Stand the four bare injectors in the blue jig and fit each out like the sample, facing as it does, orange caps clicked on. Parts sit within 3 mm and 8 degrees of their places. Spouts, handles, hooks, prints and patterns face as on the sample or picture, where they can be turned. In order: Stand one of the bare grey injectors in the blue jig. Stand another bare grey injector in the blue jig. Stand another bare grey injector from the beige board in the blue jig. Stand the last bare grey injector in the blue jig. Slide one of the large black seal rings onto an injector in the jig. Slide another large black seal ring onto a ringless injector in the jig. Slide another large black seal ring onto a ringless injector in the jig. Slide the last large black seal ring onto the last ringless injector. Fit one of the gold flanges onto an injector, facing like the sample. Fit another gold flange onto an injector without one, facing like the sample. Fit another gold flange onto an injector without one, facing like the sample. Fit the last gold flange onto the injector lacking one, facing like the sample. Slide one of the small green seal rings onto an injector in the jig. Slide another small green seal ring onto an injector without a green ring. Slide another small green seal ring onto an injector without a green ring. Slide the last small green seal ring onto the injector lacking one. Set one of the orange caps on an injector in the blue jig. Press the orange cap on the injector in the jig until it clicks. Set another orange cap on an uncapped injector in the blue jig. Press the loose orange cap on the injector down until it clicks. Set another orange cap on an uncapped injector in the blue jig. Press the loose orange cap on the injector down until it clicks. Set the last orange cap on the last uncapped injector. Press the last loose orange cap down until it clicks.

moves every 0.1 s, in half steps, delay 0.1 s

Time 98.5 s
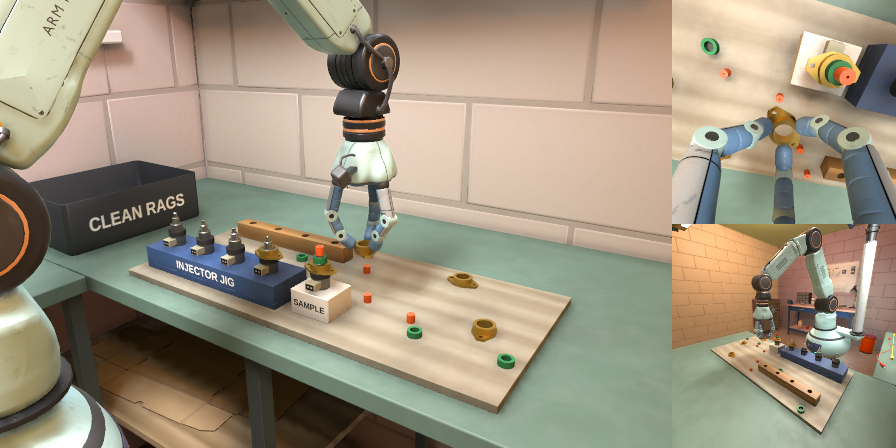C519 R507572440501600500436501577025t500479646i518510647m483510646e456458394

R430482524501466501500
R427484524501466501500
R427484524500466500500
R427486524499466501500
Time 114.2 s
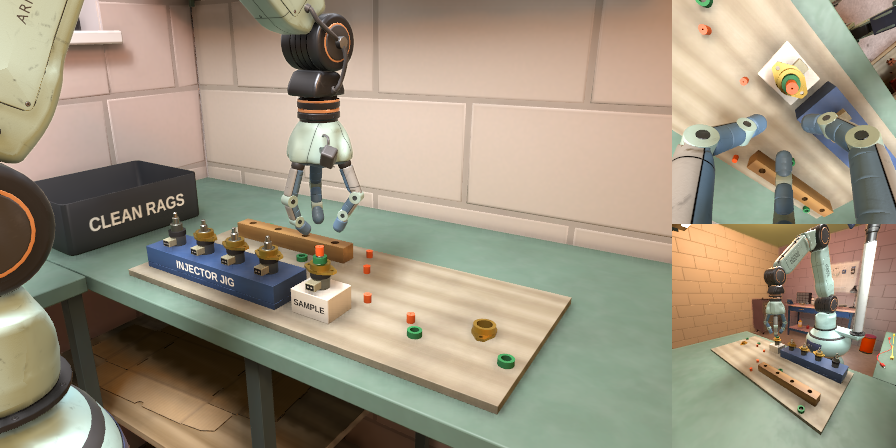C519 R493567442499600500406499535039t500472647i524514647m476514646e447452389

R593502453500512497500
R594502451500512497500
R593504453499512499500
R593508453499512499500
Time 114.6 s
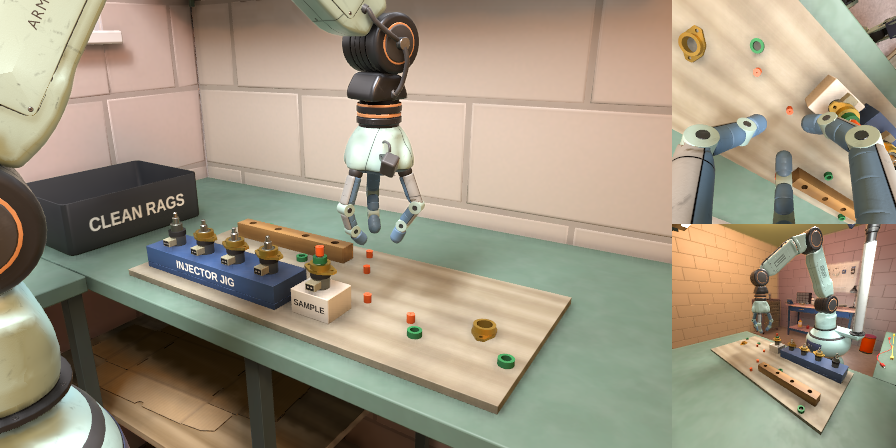C519 R516567430499600501410499544039t500472647i524514647m476514646e456456389

R591514454499512499500
R591522454500512500500
R585536457500510500500
R578548461500510497500
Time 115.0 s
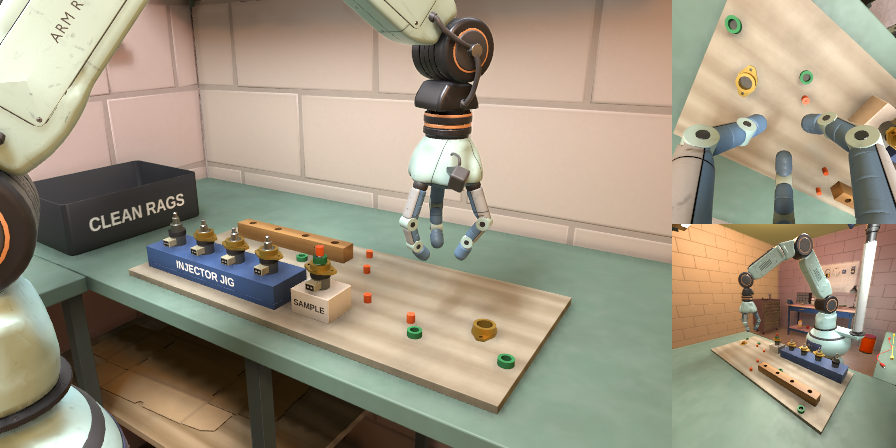C519 R536570419499600500415499552039t500472647i524514647m476514646e468463388

R552556474
R526554487499502499500
R510534496499502499500
hold
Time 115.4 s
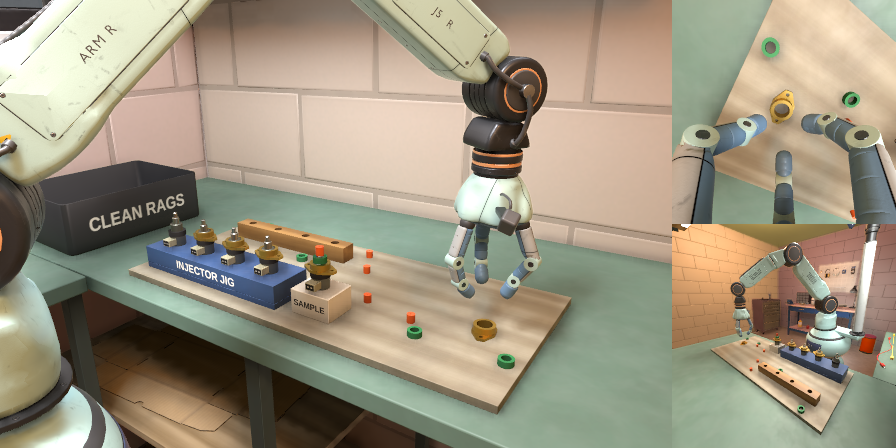C519 R549581413499600500417499556039t500472647i524514647m476514646e479472389

hold
hold
R497518500
R497536500
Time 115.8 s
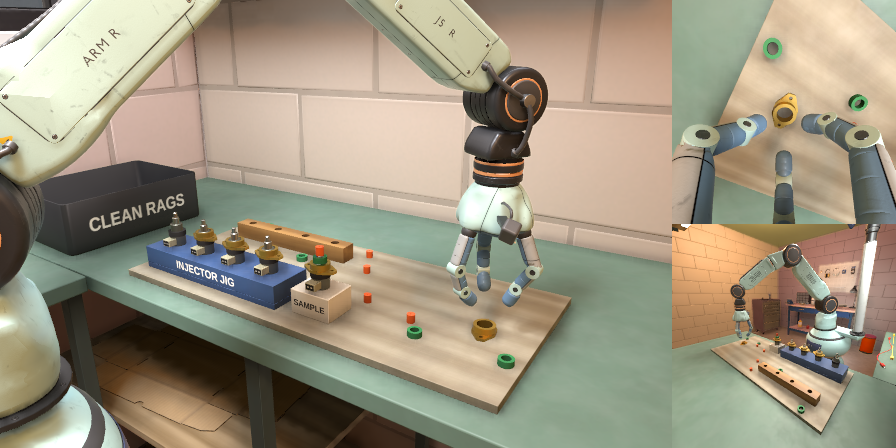C519 R549583413500600500418500557039t500472647i524514647m476514646e480473389

R499542499
R500538500
R500528500
R500518500
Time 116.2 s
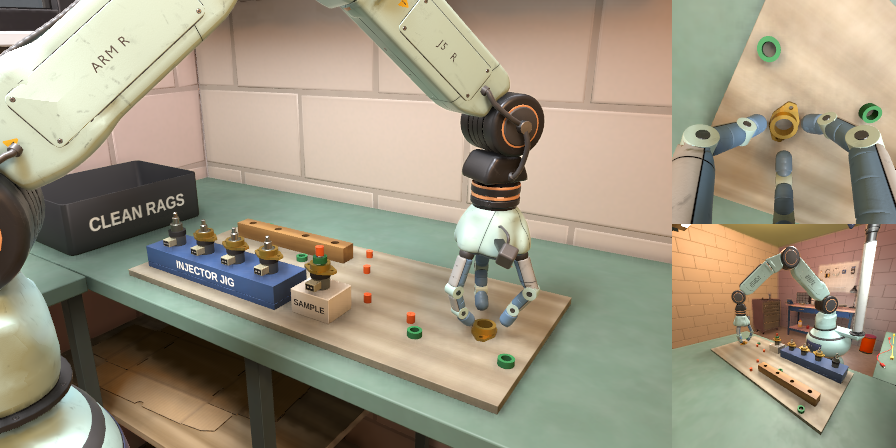C519 R549590413500600500418500557039t500472647i524514647m476514646e483476390

hold
hold
hold
Rt500505500i495497500m504498500
hold
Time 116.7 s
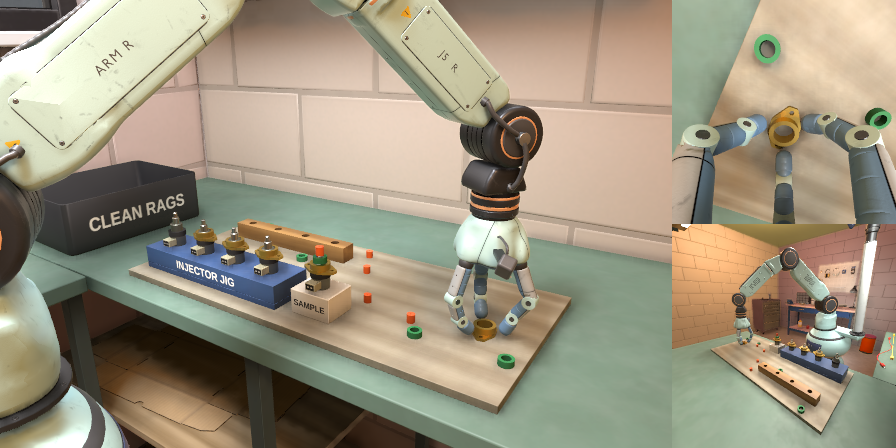C519 R548593413500600500418500557039t500472647i524514647m476514646e483477390

Rt500505500m504498500
Rt500505500i495497500m504498500
Rt500505500i495497500m504498500
Rt500501500i499499500m504498500
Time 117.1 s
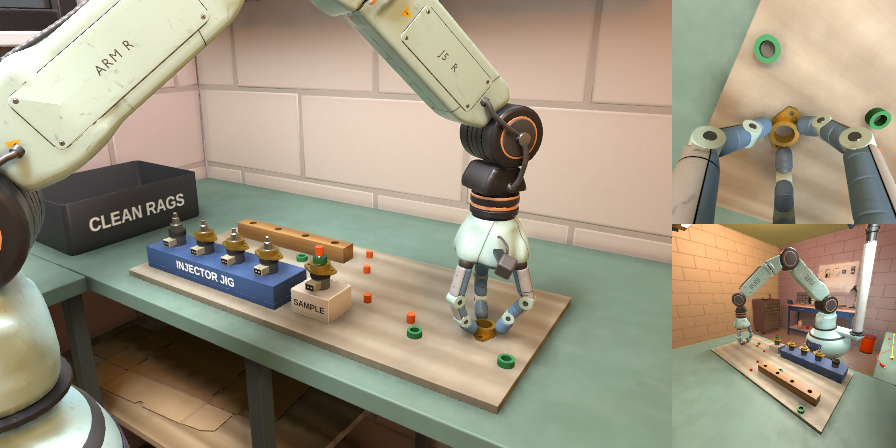C519 R548593413500600500418500557029t500478647i519511647m480512646e483477390

Rt500501499i498498499m501500500
Rt500505498i494496497m504497498
Ri493496497
Rm503498498
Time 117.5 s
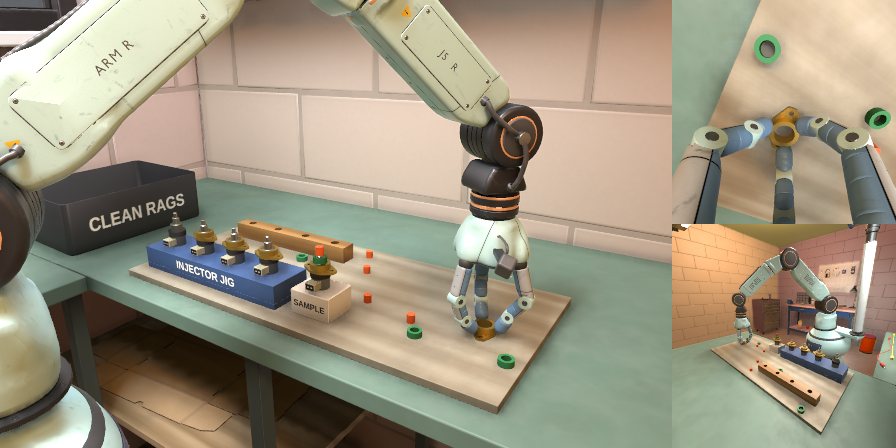C519 R548593413500600500418500557026t500479647i518511647m482511647e483477390

R499488501
R496464501500498500500i495496498
R486438508500494500500m504498499
R468422516500490500500
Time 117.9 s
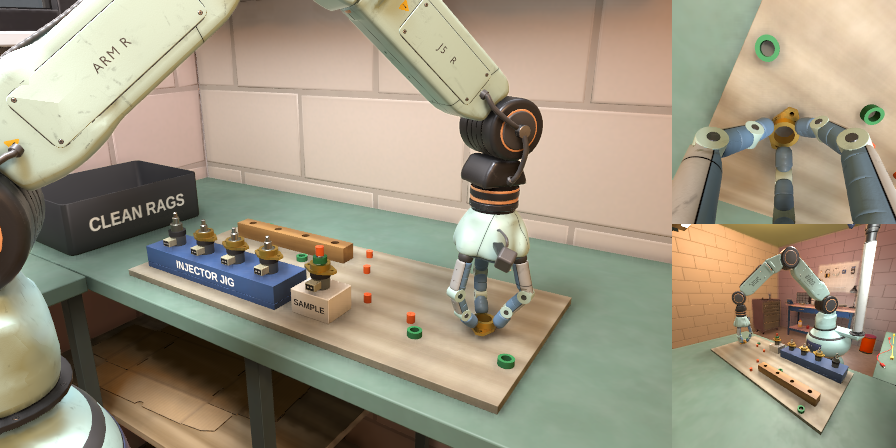C519 R548590413500600500417500556025t500480647i518511647m482510646e482475390

R448422526500484500500
R433434534500478500500
R423452544501474501500i494496497m504497498
R414466549500470503500i494495497m505497497
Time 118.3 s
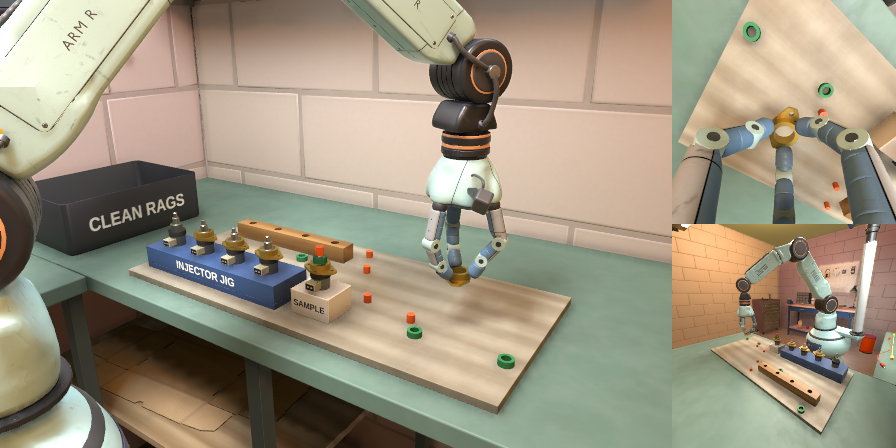C519 R538574418501600500411501546025t500480647i518511647m482511647e470464389

R413478547499470501500t500505498i493495497
R409488549500470500500
R407492550501470501500
R409494549500470503500
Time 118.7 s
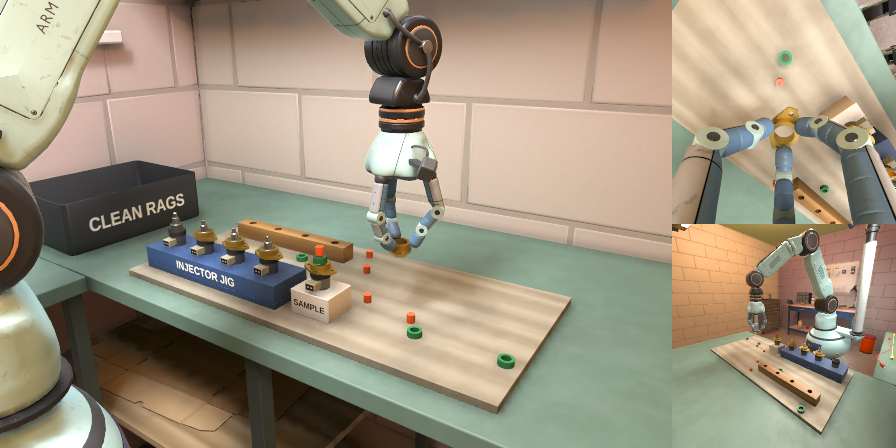C519 R521568428501600500404501528025t500480647i518510647m482510646e457457389

R407496550501468501500
R407498550501468501500
R409496549500470503500
R410496550501470501500
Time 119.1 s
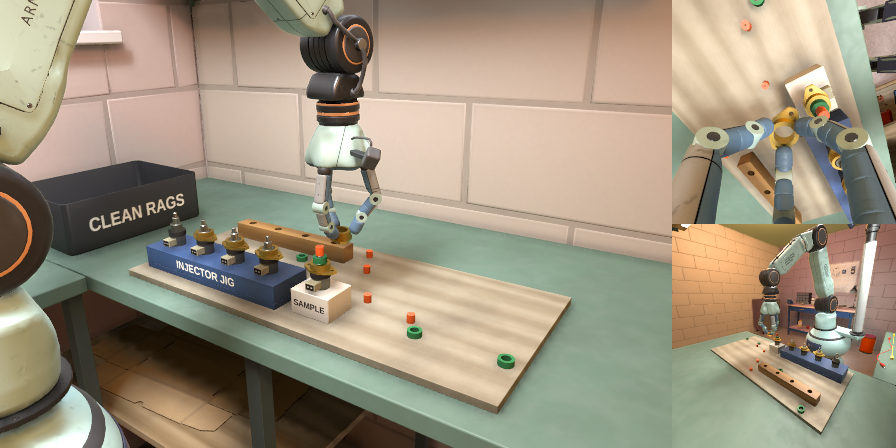C519 R498567440501600500400501501025t500480647i518510647m482510646e448453390

R410496550501470501500
R409496549500470500500
R409496549500470500500
R410496550500470503500
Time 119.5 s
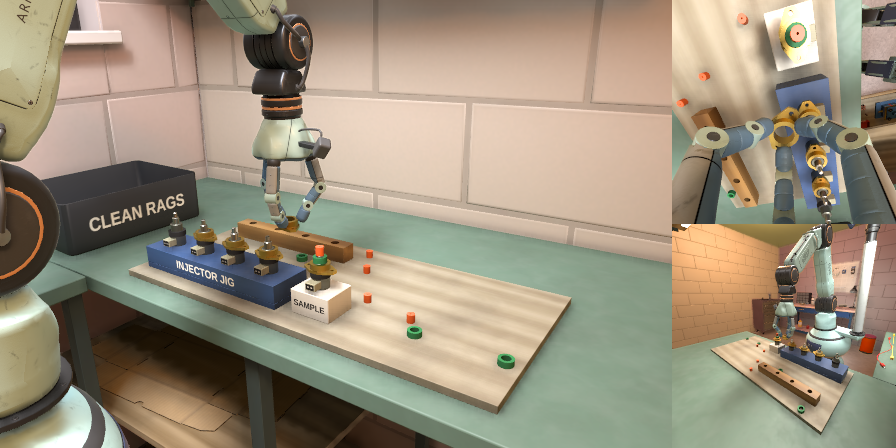C519 R478566451501600500402501478025t500480647i518510647m482510646e441451391

R410496550500470503500
R410496550501470501500
R409498549501468501500
R409498549501468501500
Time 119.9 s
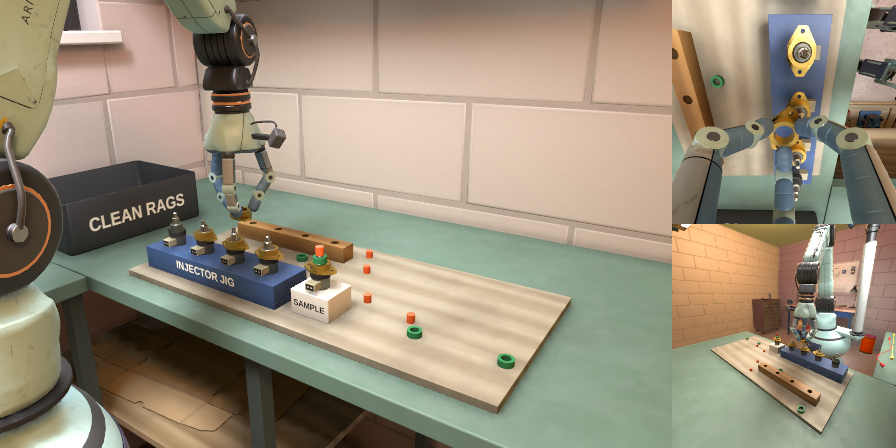C519 R457565462501600500410501456025t500480647i518510647m482510646e436451394

R409498551500470503500
R412502549500472503500
R420506546501474501500
R438510536501478501500
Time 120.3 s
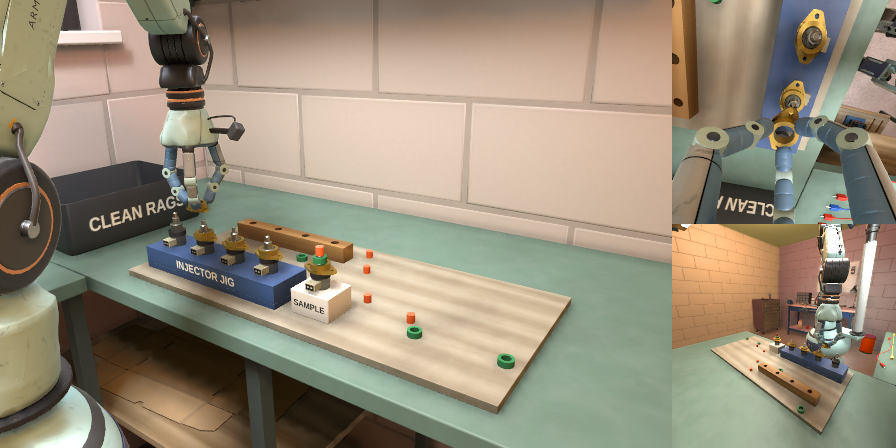C519 R437565473500600500423500436025t500480647i518510647m482510646e431453401

R461510522501486501500
R484506509i494496497m503498499
R497502500t500504498i495497497
hold
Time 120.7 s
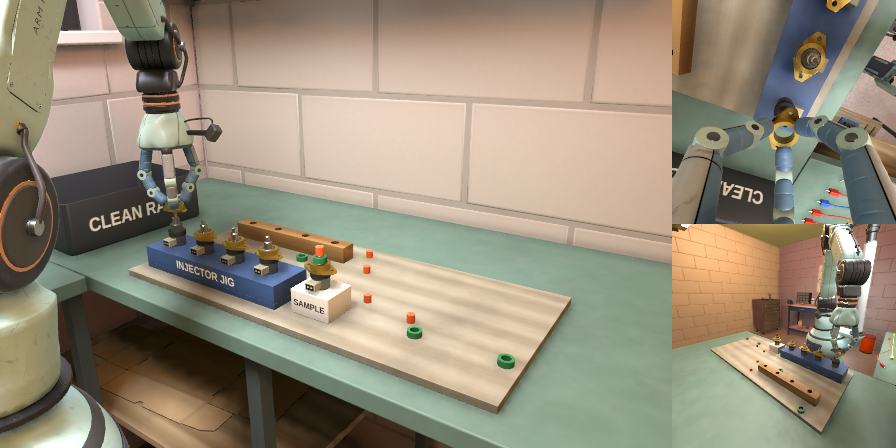C519 R427567478500600500431500428025t500480647i518510647m482510646e429455406

Ri495496498
R501502501
R501506499500502500500
R501510499
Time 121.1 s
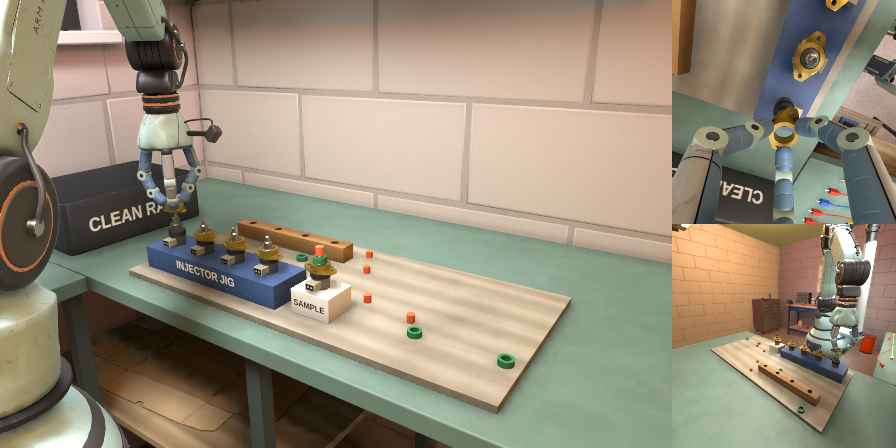C519 R427567478500600500430500428025t500480646i518511647m482510646e429455406

R500512500500502500500
R500512500500502500500
R500512500
R500510500
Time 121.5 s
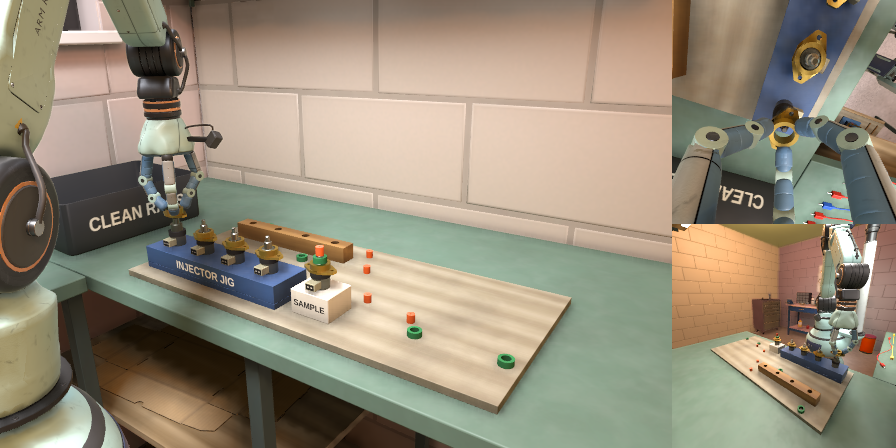C519 R427570478500600500429500429025t500480646i518511647m482510646e429456407

R500510500
R500510500
R500512500
R500512500
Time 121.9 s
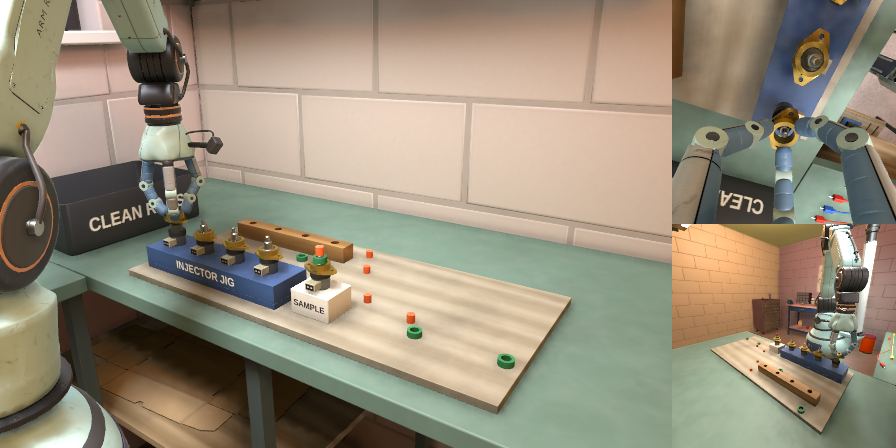C519 R427572478500600500429500429025t500480646i518511647m482510646e429456408

R500512500
R500510500
R500510500
R500512500
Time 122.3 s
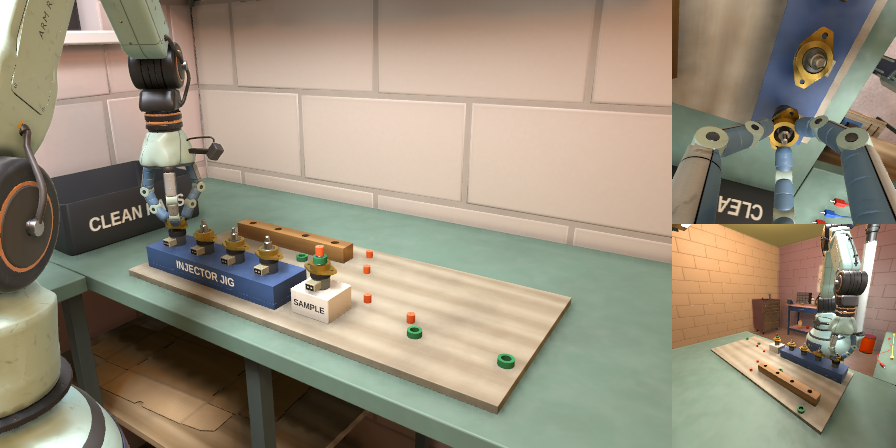C519 R427575478500600500429500429025t500480646i518511647m482510646e429457410

R500512500
R500510500
R500510500
R500500500m504498499
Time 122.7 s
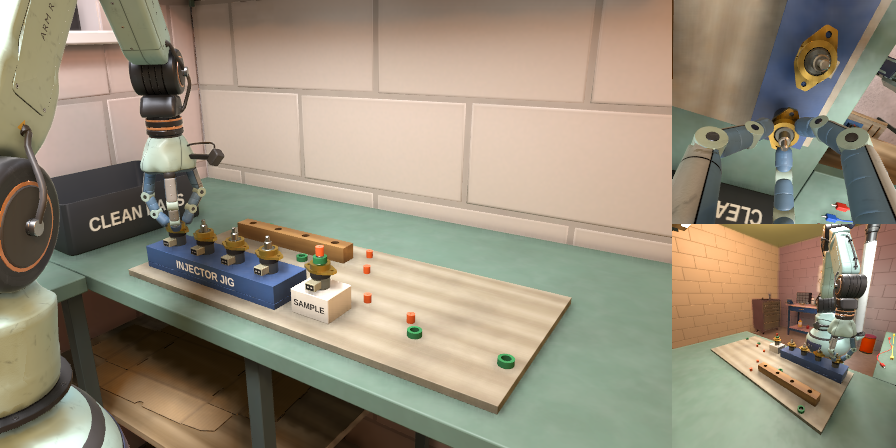C519 R427577478500600500429500429025t500480646i518511647m482510646e429458411

R500498500
hold
hold
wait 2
Rt500503499i497497498m503499499
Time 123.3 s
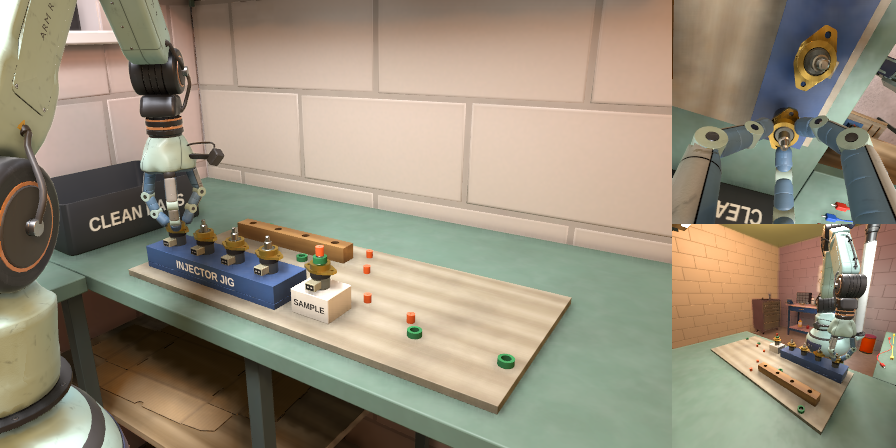C519 R427577478500600500429500429026t500479647i518511647m482510647e429458411

Rt500501500i499499500m501500500
Rt500498500i501501500m499501500
Rt500496500i503502500m497502500
Rt500495500i504502500m496502500
Rm496502500
Ri503501500m498501500
hold
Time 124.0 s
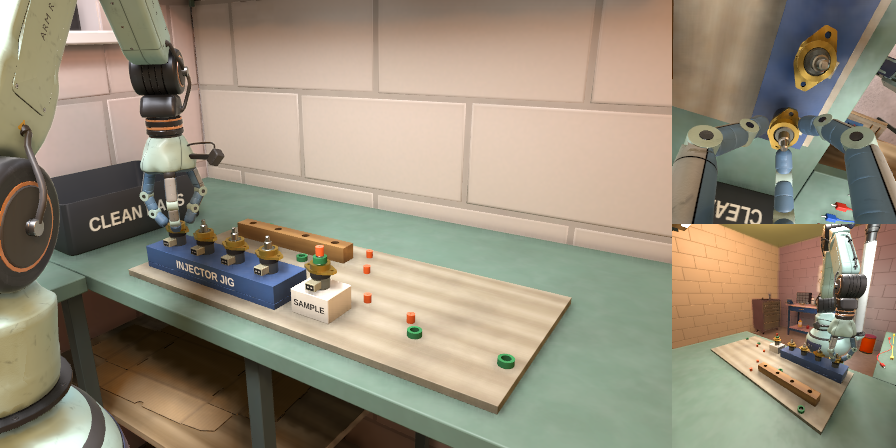C519 R427577478500600500429500429034t500474647i521513647m478512647e429458411

R501494501
R507478507
R515468519
R531476539
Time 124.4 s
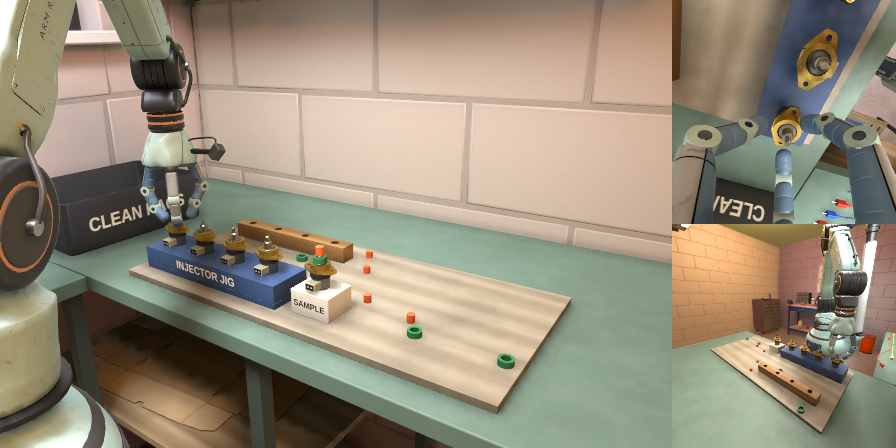C519 R428574479500600500429500429036t500474647i523513647m477513647e429457410

R544490560500498500500
R554508570
R558518575500498500500
R556524573500496500500
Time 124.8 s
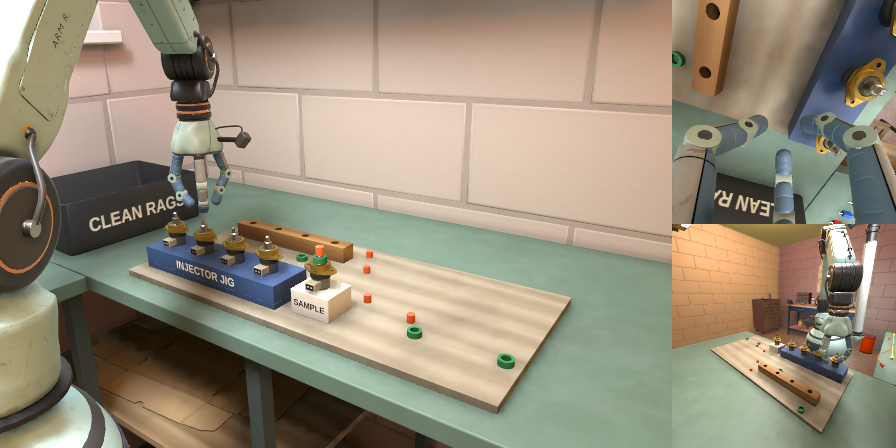C519 R439573492500600500430500429036t500474647i523513647m477513647e432462417

R554524573
R555526574501498499500
R558526575501498499500
R556526573501498499500
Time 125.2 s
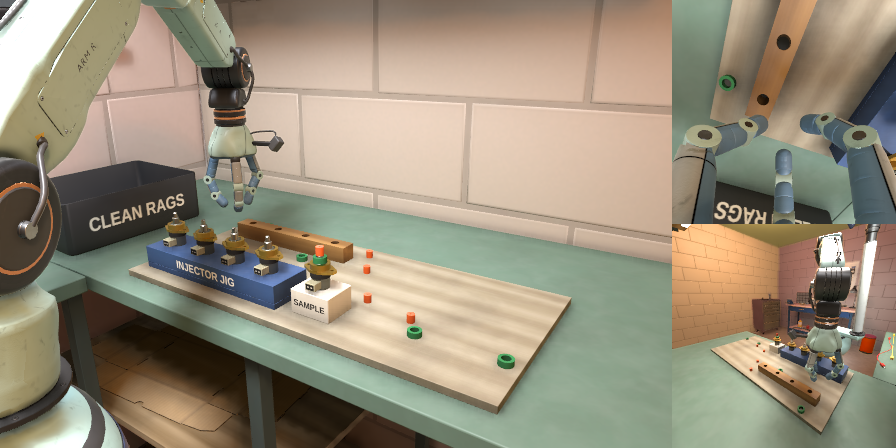C519 R449577507499600499431499427036t500474647i523513647m477513647e437475430

R552524569501498499500
R543520558
R531514542
R515506519
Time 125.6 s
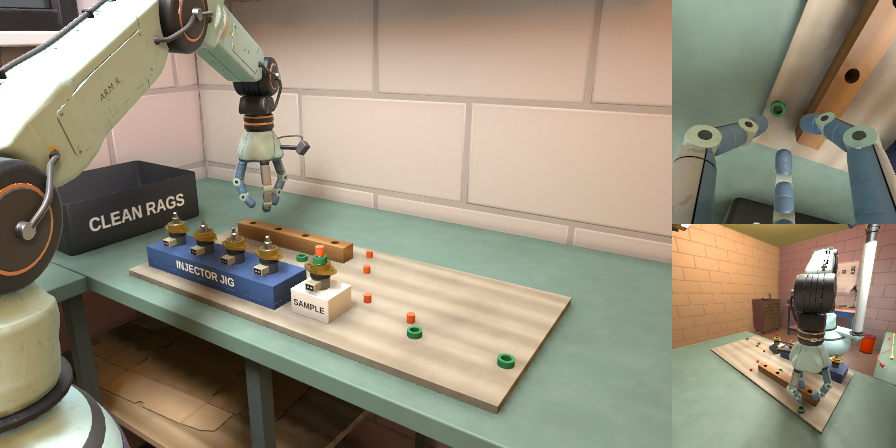C519 R460583521500600499432499426036t500474647i523513647m477513647e442492441

R504500504
hold
R500500500500498500500
hold
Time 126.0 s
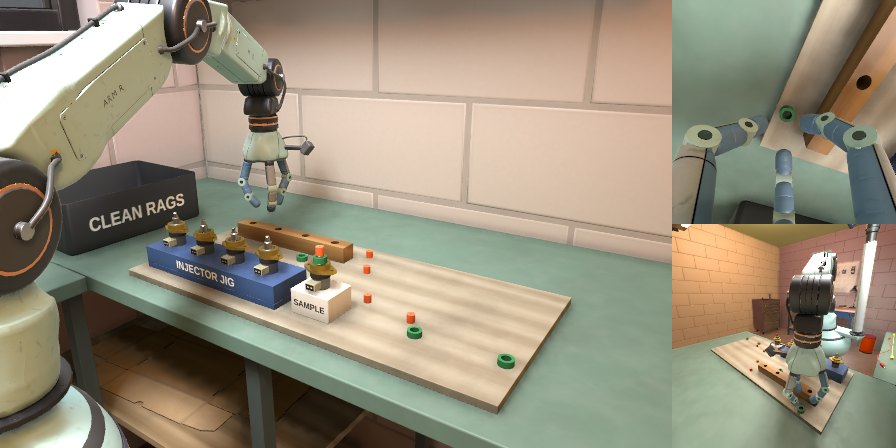C519 R463583524500600500432500426036t500474647i523513647m477513647e443496443

hold
R497518497
R497538494
R499544496
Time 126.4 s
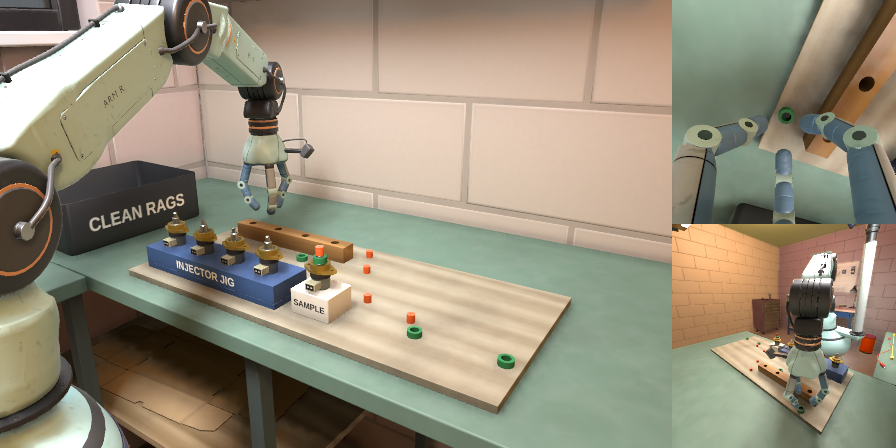C519 R462586523500600500433500426036t500474647i523513647m477513647e443496443

R499536499
R499528499
R499518499
R500508500
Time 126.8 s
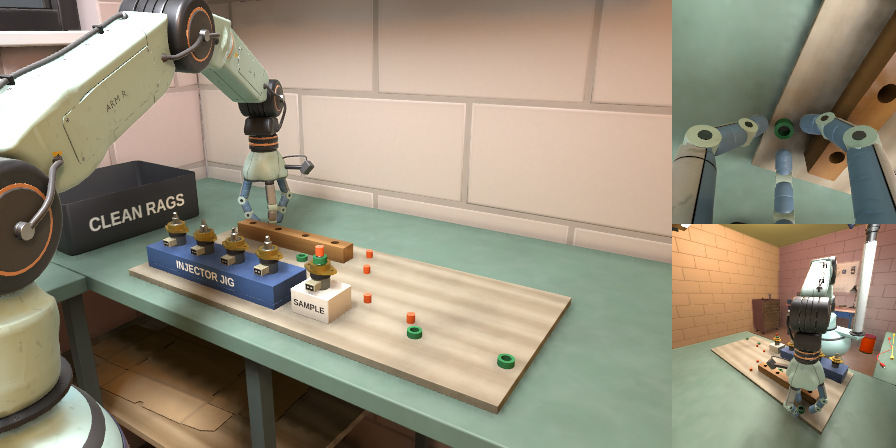C519 R462593523500600500433500426036t500474647i523513647m477513647e443499444

hold
hold
Rt500505500i495497500m505498500
hold
Rt500505500i495497500m505498500
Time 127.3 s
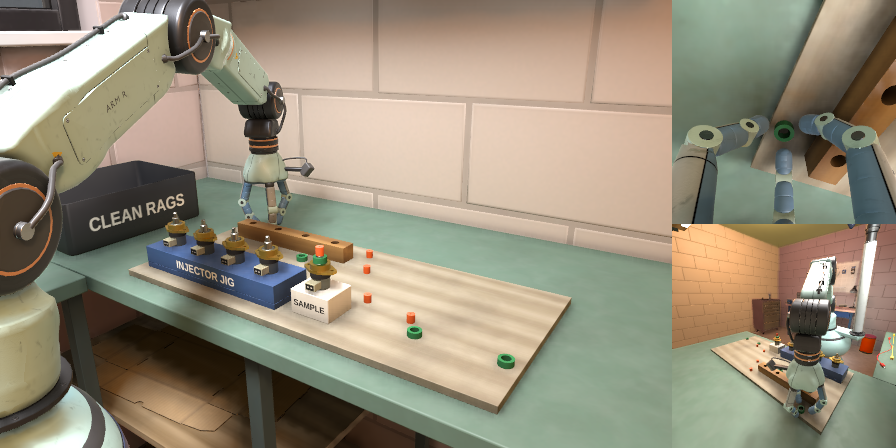C519 R462594523500600500433500426032t500476647i521512647m479512647e443499444

Rt500505500i494497500m505497500
Rt500505500i495497500m504497500
Rt500505500i494497500m504497500
Rt500505500i494497499m505497500
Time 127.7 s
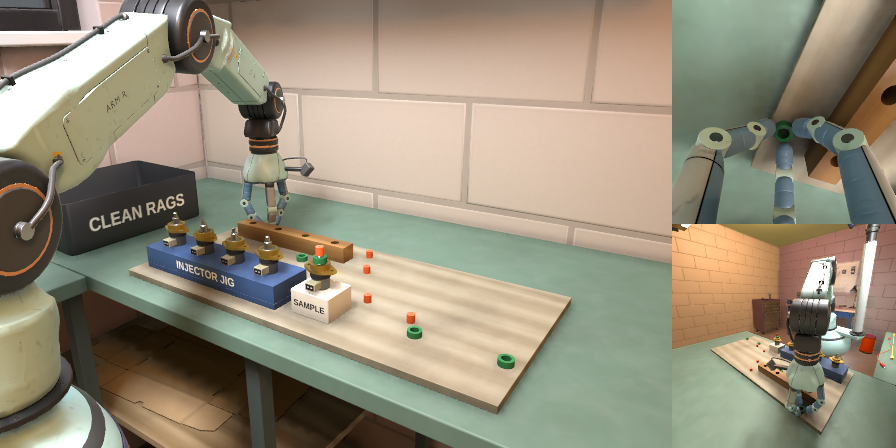C519 R462594523500600500433500426019t500482647i515509647m485509647e443499444

Rt500501500i499499499m505497500
Rt500502499i496497498m502499499
Rt500503498m502499498
R501498499
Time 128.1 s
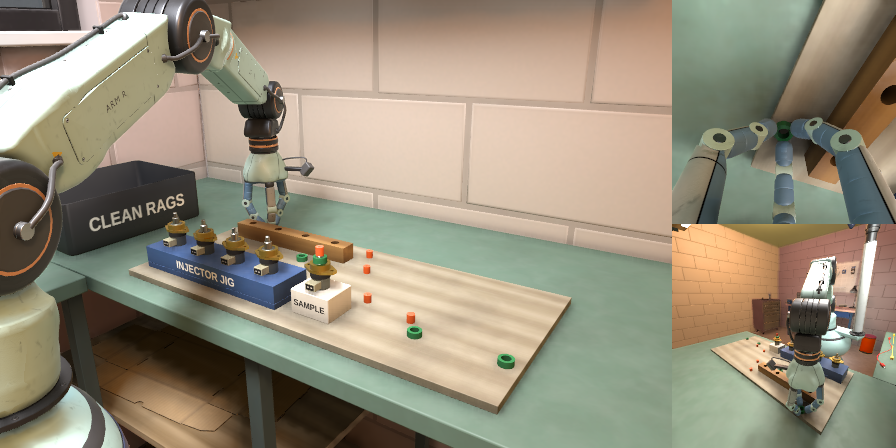C519 R462594523500600500433500426016t500483647i514508647m487508648e443499444

R500478494500502500500
R502456485500506500500t500502499
R506442462500514500500
R508438441500522500500
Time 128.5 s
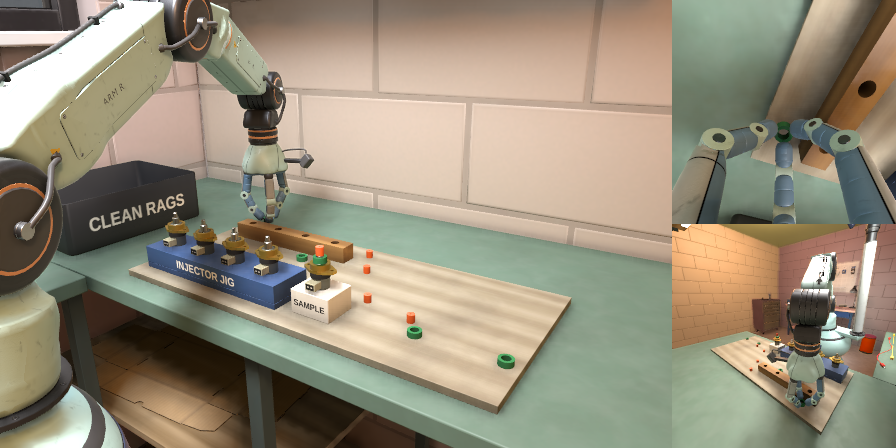C519 R462588520500600500430500428015t500484647i513508647m486508647e443495442

R510446423500526500500
R511458411500530500500
R511470408499532501500
R511474408499532501500
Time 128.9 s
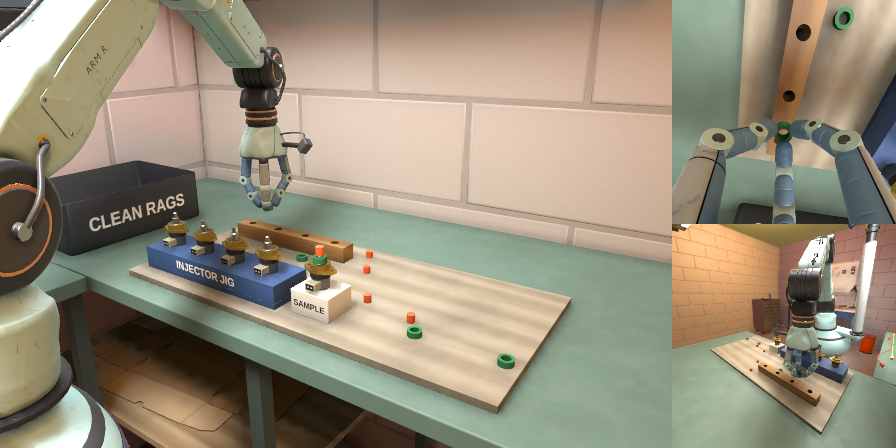C519 R464578505500600501419501442015t500484647i513508647m486508647e444477429

R512480407497532500500
R511482406497532500500
R511484406499532501500
R512484404499534501500
